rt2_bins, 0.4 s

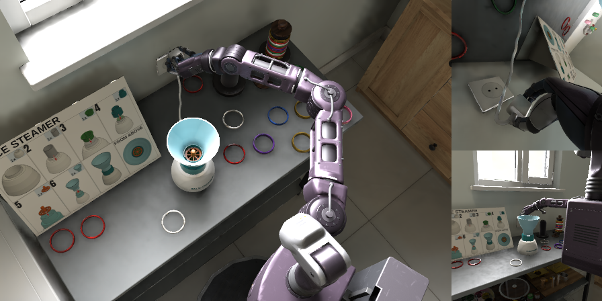R 639 -396 209, 91 -32 -25, 20 89 -42, 35, tips 14 14 105, 20 62 106, 6 60 105, -8 37 47, -18 35 43. Base. Camera 167 222 1306, 16 -37 -91, -84 -53 7

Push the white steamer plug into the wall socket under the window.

0 129 128 131 133 125 126 193 127 129 127 128 128 128 128 128 128 128 128 128 128 128 128 128 128 128
